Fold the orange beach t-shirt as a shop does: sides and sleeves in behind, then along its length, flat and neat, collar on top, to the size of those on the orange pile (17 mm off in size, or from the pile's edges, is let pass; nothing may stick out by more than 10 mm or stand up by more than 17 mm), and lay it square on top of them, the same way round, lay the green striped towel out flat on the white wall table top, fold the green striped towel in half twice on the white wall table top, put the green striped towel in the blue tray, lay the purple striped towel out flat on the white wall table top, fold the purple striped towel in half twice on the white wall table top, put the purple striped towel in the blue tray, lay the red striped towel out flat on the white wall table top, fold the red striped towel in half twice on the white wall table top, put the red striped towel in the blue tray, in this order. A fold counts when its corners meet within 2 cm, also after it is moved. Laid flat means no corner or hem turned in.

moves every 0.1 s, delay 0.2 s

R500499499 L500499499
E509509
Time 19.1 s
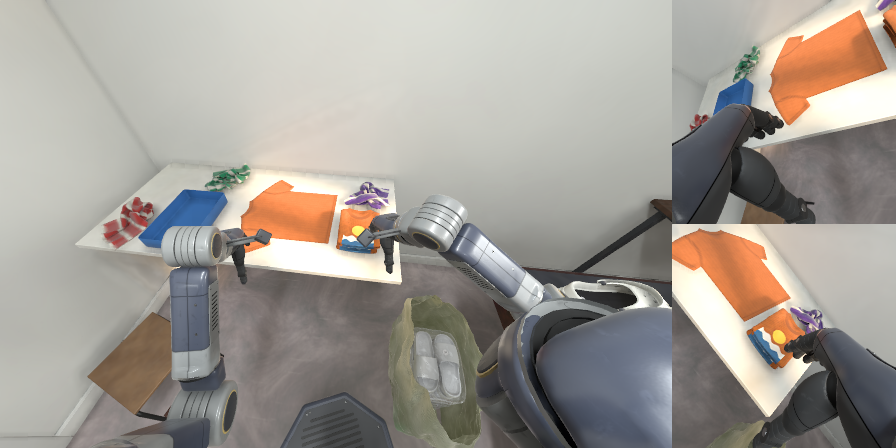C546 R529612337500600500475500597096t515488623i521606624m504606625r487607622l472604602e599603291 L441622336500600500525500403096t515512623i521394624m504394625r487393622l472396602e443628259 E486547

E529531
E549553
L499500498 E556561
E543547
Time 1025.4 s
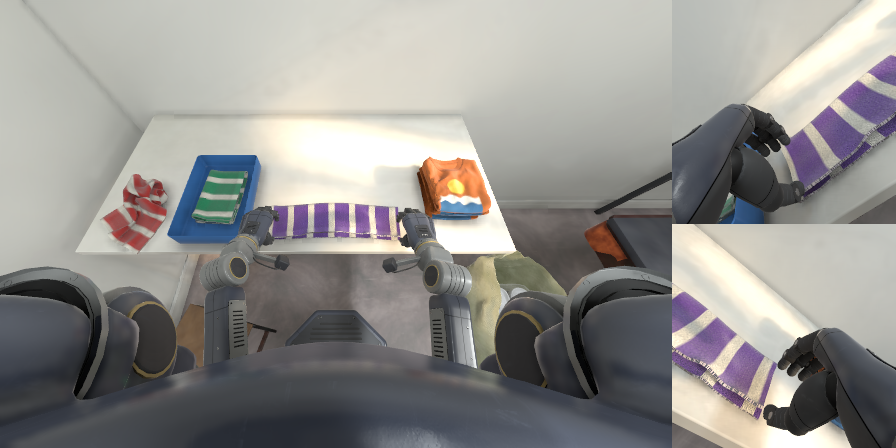C562 R550645325498593538495462593045t515517625i521576625m504576626r487577622l472579609e546616206 L455645327504594534488534407045t515483625i521423625m504423626r488423622l472420609e463618210 E500562

R520480495500494500500 L527485505496516501500
R522482495500495500500 L530487506496516501500
R523483495500495500500 L532489507496517501500
R523485495500494500500 L533491507496517502500
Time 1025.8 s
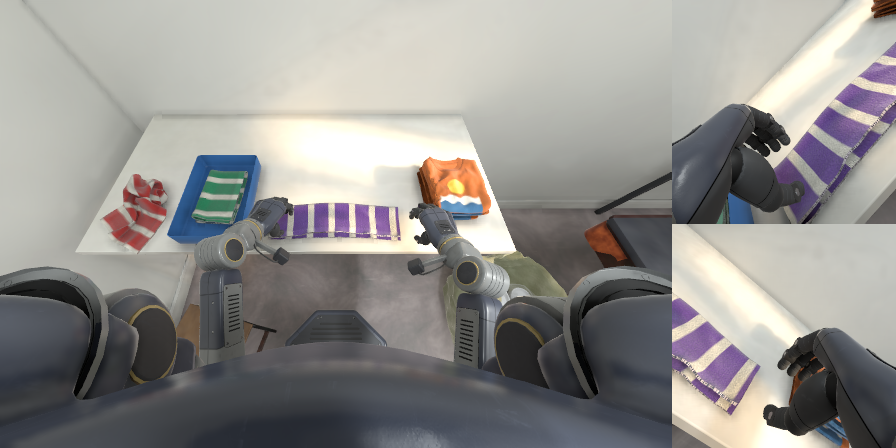C562 R558636323494593537487462592045t515517625i521576625m504576626r487577622l472579609e551617207 L466638329510596527465529411045t515483625i521423625m504423626r488423622l472420609e456623220 E500562

R523487496500494500500 L534493507497517502500
R522489497500495500500 L534496507497516502500
R520490497500495500500 L534498507497516502500
R520491496499495500500 L534499507497517503500
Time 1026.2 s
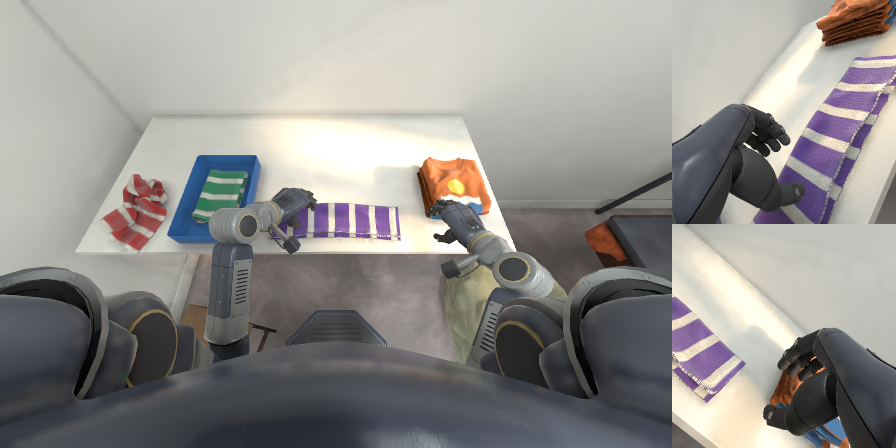C562 R568630321491593537479462590045t515517625i521576625m504576626r487577622l472579609e551621214 L481635332513597519443522421045t515483625i521423625m504423626r488423622l472420609e450628235 E500562

R520492496499495499500 L534500507497517503500
R519493497500494499500 L535501507497517503500
R519493497500494500500 L536502506497517503500
R518493497500495500500 L536503506497516503500
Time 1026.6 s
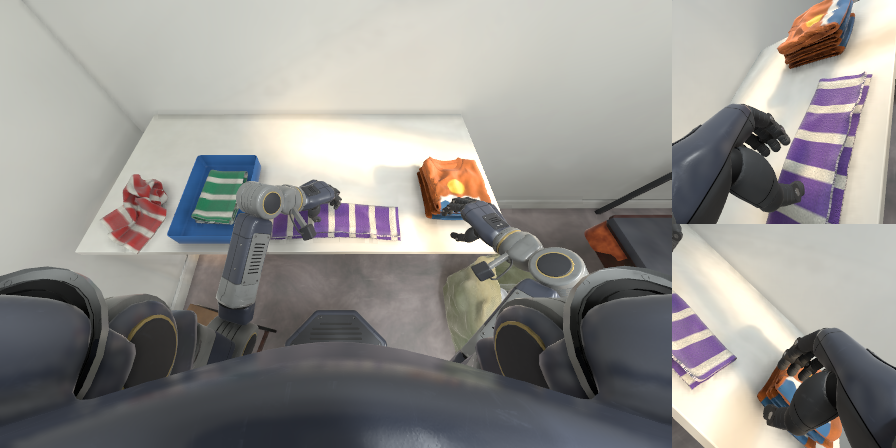C562 R577626320489593536472463588045t515517625i521576625m504576626r487577622l472579609e550627228 L496635335512599510424515437045t515483625i521423625m504423626r488423622l472420609e446629252 E500562

R517494497500495500500 L536504505498516504500
R517495497499495500500 L536504505498516504500
R516495497499495500500 L535504505499515504500
R514496498500495500500e510496533 L534505504499514504500
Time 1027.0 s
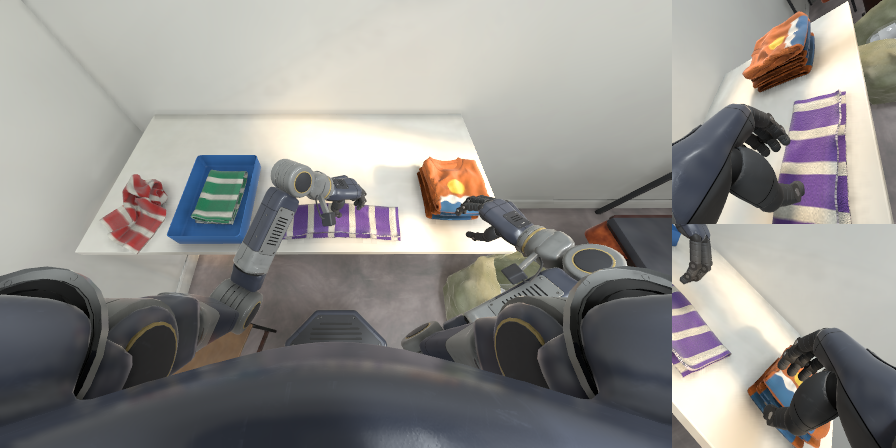C562 R584624319486592535465462586044t515517625i521576625m504576626r487577622l472579609e549629248 L512637337507600503409508458045t515483625i521423625m504423626r488423622l472420609e446626270 E500562

R513497498500496500500e513496522 L534506503499513503500
R513496497500497500500e516498511 L533508502499512503500
R512496498500497500500e519499501 L532512501499511504500
R511498498499497500500e519500496 L532515502500510504500
